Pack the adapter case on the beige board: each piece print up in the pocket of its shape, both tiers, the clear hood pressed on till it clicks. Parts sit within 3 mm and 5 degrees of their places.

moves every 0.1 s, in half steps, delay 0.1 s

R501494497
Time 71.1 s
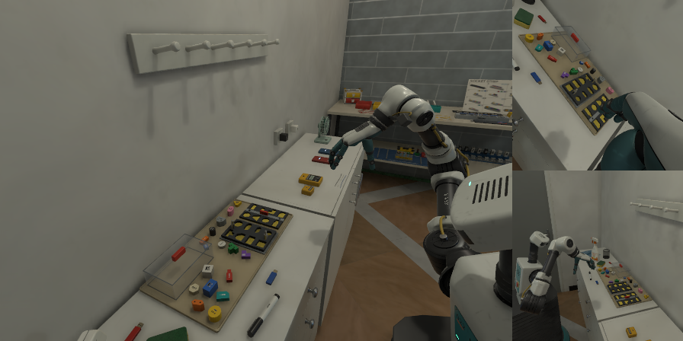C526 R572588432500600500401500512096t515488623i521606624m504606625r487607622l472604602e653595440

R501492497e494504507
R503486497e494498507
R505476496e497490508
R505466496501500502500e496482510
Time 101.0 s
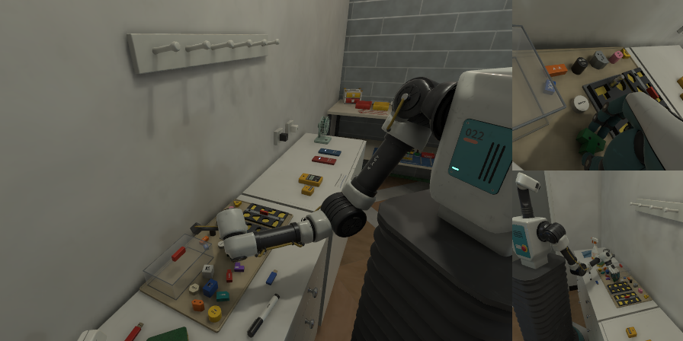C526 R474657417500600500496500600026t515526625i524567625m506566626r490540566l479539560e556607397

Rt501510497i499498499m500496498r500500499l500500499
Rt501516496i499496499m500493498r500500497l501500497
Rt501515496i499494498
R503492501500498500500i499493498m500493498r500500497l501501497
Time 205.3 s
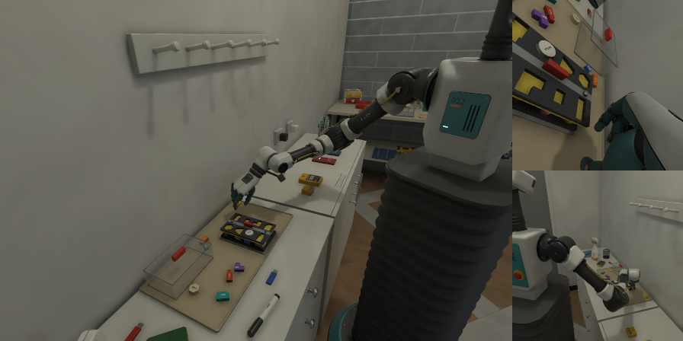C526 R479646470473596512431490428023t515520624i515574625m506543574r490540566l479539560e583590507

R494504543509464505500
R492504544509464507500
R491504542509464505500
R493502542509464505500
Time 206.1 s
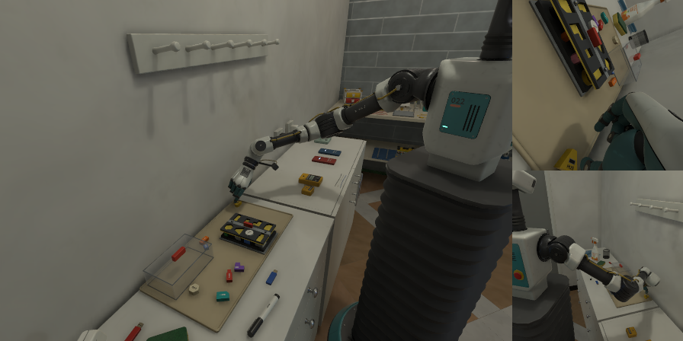C526 R475649489461592507477497403023t515520624i515574625m506543574r490540566l479539560e573578510

R500512515503484503500
R502502504
R504496498502498499500
hold
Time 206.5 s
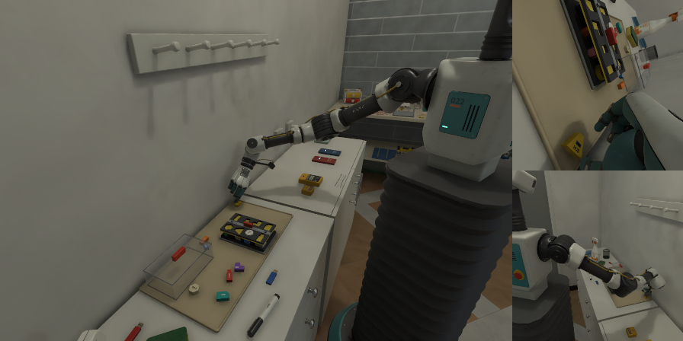C526 R473652493458591504490500401023t515520624i515574625m506543574r490540566l479539560e568579505

hold
R504512498
R504528498
R503530497
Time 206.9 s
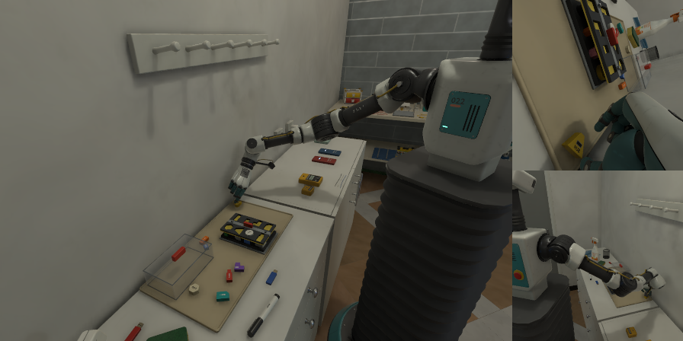C526 R474653493458591504490500400023t515520624i515574625m506543574r490540566l479539560e567580504

R501520497501500502500
R503510497
hold
hold
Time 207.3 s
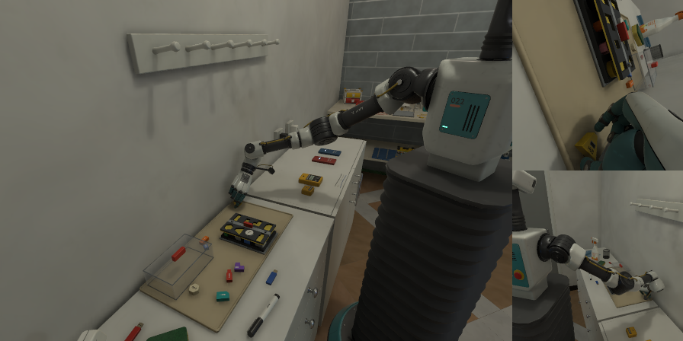C526 R473659493457590504490500400023t515520624i515574625m506543574r490540566l479539560e565581500

hold
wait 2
R506494498
hold
hold
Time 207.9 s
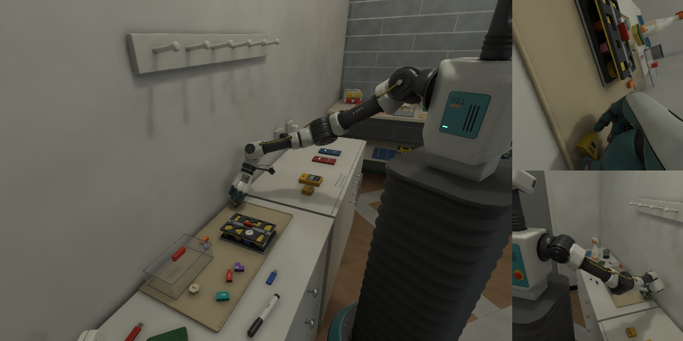C526 R474659493457590504490500400023t515520624i515574625m506543574r490540566l479539560e565582500

hold
Rt500504500i500495500
hold
Rt500504500i500494500
Rt500503500i500494500
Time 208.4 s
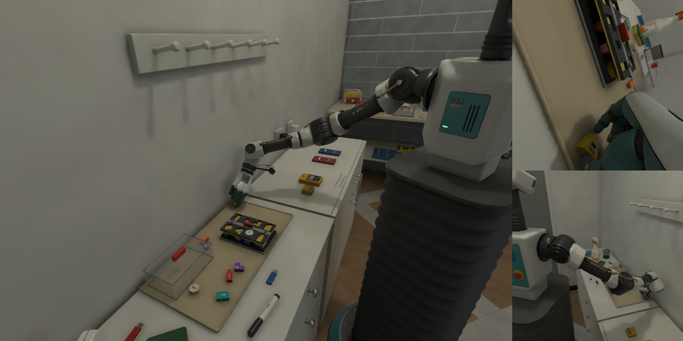C526 R474659493457590504490500400019t515523624i515570626m506543574r490540566l479539560e565582500

Rt500503500i500494500
Ri500497500
Rt500503499i501495498r500500499
R504494498t500509498i501490497m500500497r500500497l500500498
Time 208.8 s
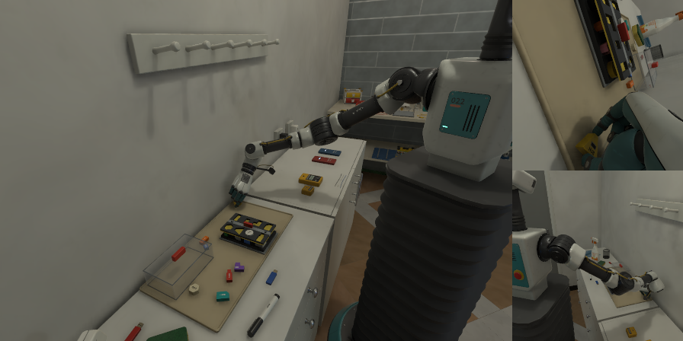C526 R474659493457590504490500400015t515525624i515566626m506543574r490540566l479539560e565582500

Rt501514497i502486496l501500497
Rm500500497r500500497
R507490495500506500500t501515496i502487496m500500497r500500497l501501497
R516482487500516500500m500500497r500500497
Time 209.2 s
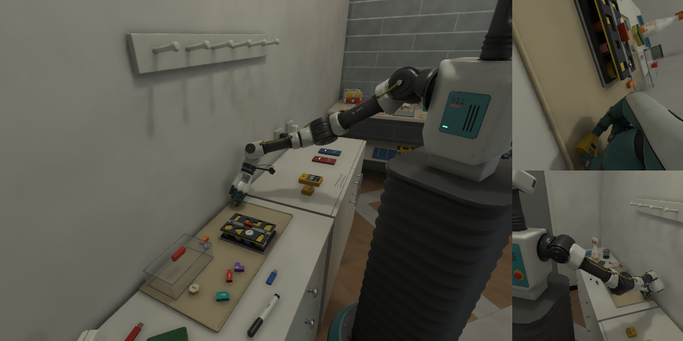C526 R474659493457590504490500400014t515526624i515564625m506544571r490540563l479539557e566582500

R525478477500522500500m500500497r500500497l500500498
R532482468500530500500t501513497i502486496m500500497r500500497l500500498
R535488464500536500500
R536492462498538501500m500500497r500501498l500501498
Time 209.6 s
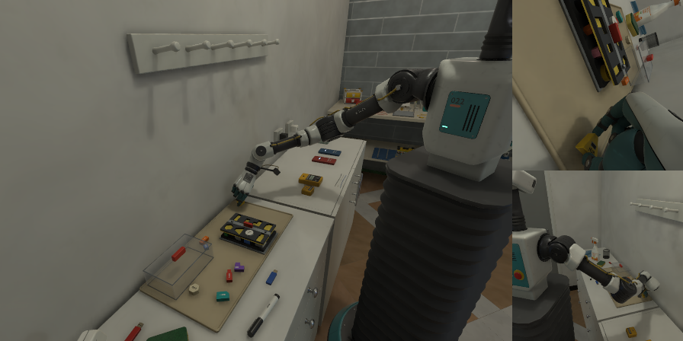C526 R478656490459590511475501403013t515526624i515565625m507544568r490540560l479540554e576582510

R535494460498540501500
R534494460498540501500t501514497m500500497r500501498l500501498
R532494461499538503500
R531500466499536503500
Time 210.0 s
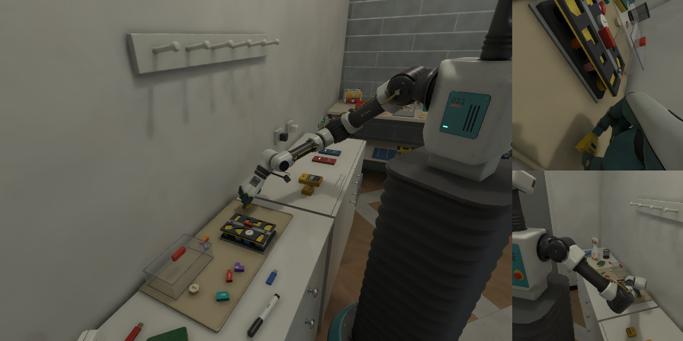C526 R485655482463591521450500414013t515526624i515565625m507544564r490541557l478541552e587586514

R527508472500532500500m500501499r499502499
R517506482500520500500
hold
R499498498
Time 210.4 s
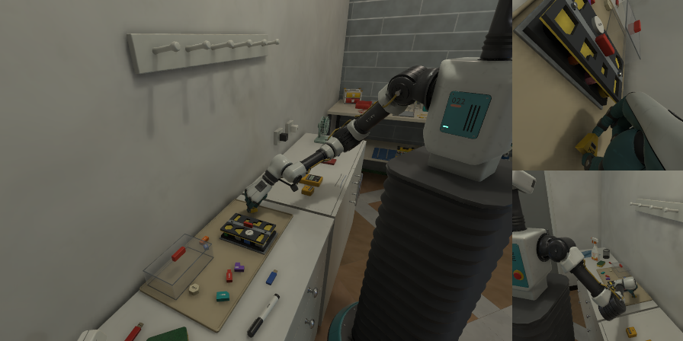C526 R491656477468591528432499426014t515526624i515565625m507545563r490542556l478541551e594593509

hold
hold
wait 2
R499498498
hold
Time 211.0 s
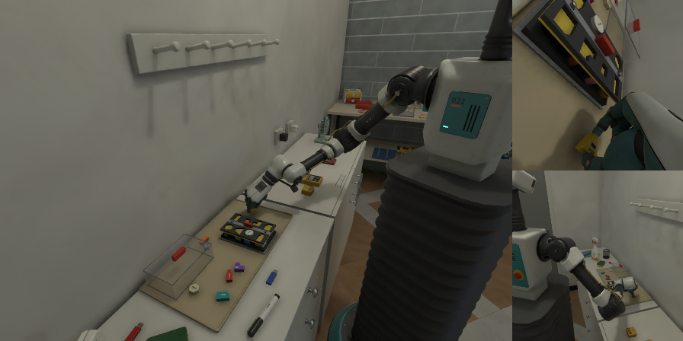C526 R490656477468591528432499426014t515526624i515565625m507545562r490543556l478541551e594594509

hold
hold
R499502498499500498500
R499506498
R499508498497500499500
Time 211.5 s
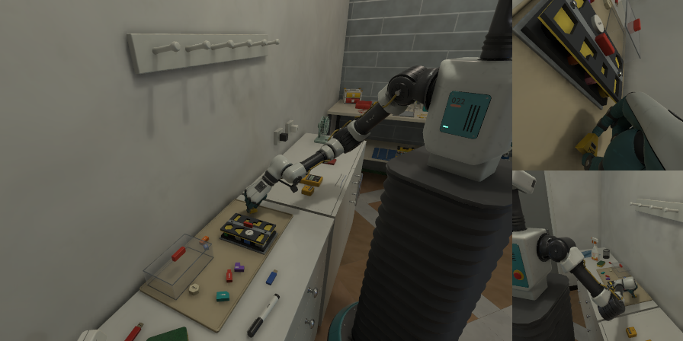C526 R490657477468591528432499426014t515526624i515565625m507545562r490543556l478541551e594594509

R500506500
hold
R501498497
hold
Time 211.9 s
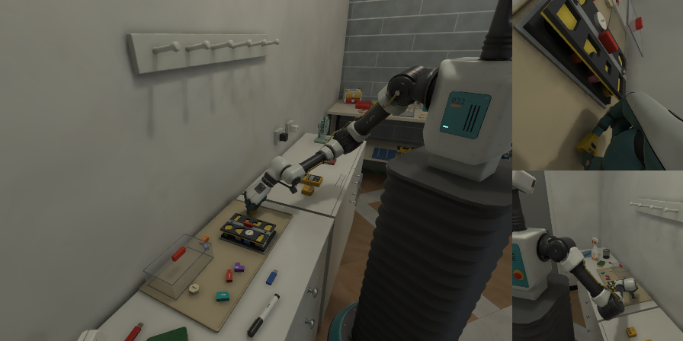C526 R490659477469591527432498426014t515526624i515565625m507545562r490543556l478541551e593594508

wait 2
Rt501507498i501493498
Rt499500500i500499500
Rt500498500i500502500
Rt500496500i500504500
Rt500490500i500512500m500499503r500499502l500499501
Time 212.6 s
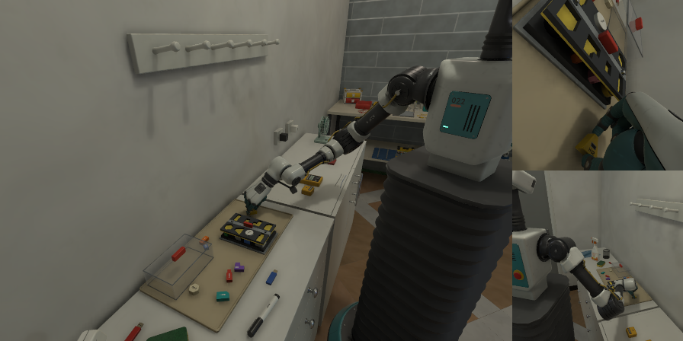C526 R490659477469591527432498426016t515524624i515566626m507545562r490543556l478541551e593595508

Rt500490500i500512500m500499507r500497503l501497503
Rt500494500m500499508r500498506l501498505
Rm500500506r500499504
Rm500500505r500500503l500500502
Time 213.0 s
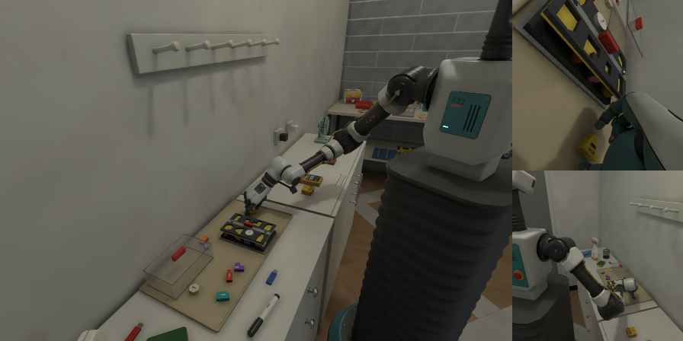C526 R490659477469591527432498426031t515515624i515578625m507543569r490540560l479539554e593595508

Rr500500502l500500502
Rr500500502
Rr500500502l501500502
R500478500498500496500r500500502l501500502
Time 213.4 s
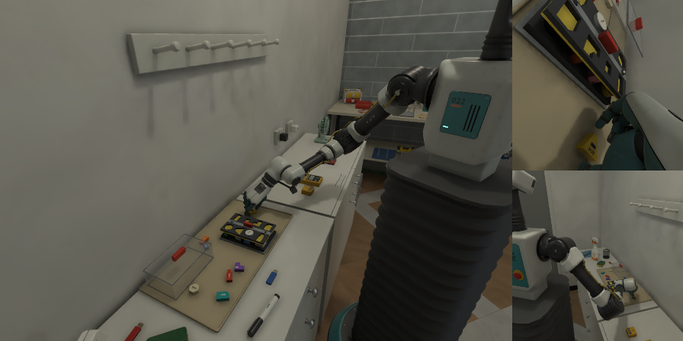C526 R490659477469591527432498426032t515514624i515579625m507543574r490540563l478539557e593595508

R498444501492500490500r500500502
R498436501491500489500
R502462499494500491500r500500501
hold
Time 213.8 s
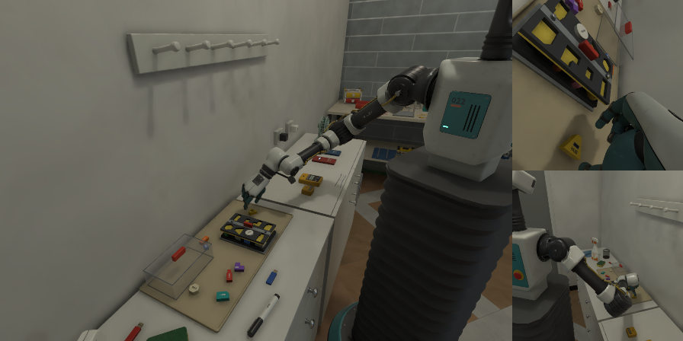C526 R490650477474594522432499427032t515514624i515579625m507543574r490540566l479539559e590587514

hold
hold
Ri500501500m500500501
Rt500494501i501508501m499501512
Rt500485501i505517501m498514535
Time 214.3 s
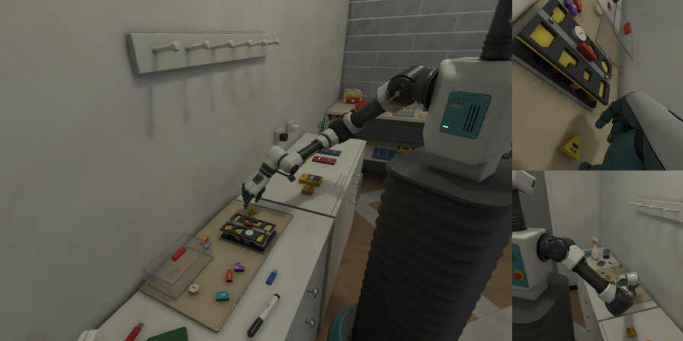C526 R490650477475594522432499427033t515514624i515580625m507543575r490540566l479539559e589585515

Rt500478499i506519500m499537546
Rt500480498i507518498m501557536
Rm502547515
Rm501527502
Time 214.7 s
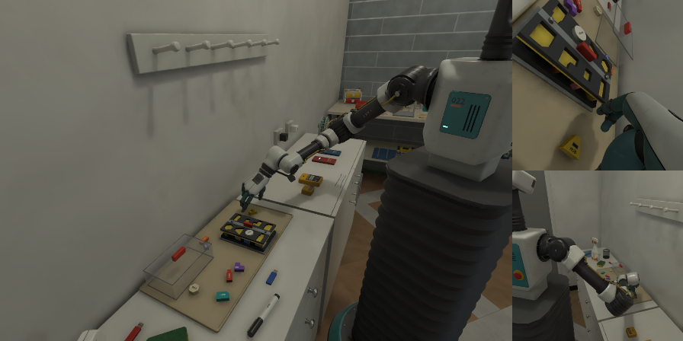C526 R490650477475594522432499427092t515490624i522604625m506589626r490540566l479539559e589585515

Rm500510499
hold
Rt500502501i500499501m500500499
R499496498497500499500t500517502i500488501m500488500
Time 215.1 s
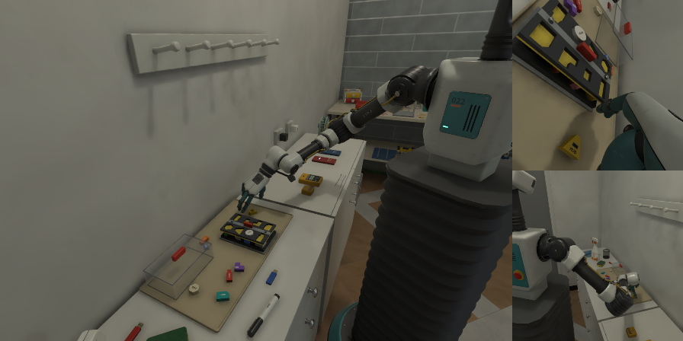C526 R490650477475594522432499427096t515488623i524604625m506606626r490540566l479539559e589585515

R499496498496500495500
R500494500494500491500t500512501i500489500m500488500
R500494500493500492500t500504500i500491500m500488500
R500494500493500492500t500500498i500490500m500488500
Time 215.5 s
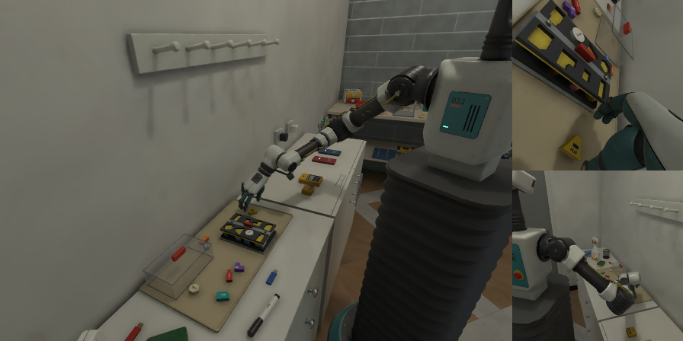C526 R490649477479596519432499427071t515505627i523590626m506592625r490540566l479539559e588584516

R500496500493500492500t500501498i500490500m500488500
R498496501492500490500t500507499i500490500m500488500
R498498501492500490500t500510500i500495500m500495500
R500502500492500490500t500511500i500494500m500495500
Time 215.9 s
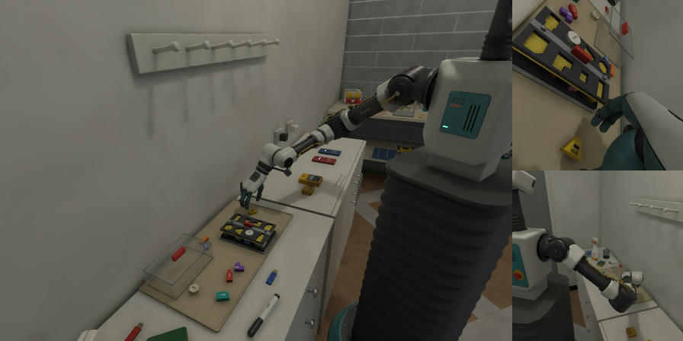C526 R490649477484598513432499427053t515509625i523577626m506576626r490540566l479539559e585581517

R500504500491500489500t500501500i500498500m500499500
R500504500491500489500t500503499i500495499m500495499r500500499
R498504501491500489500t500504500i500499500m500499500r500500501
R498504501491500489500r500500501
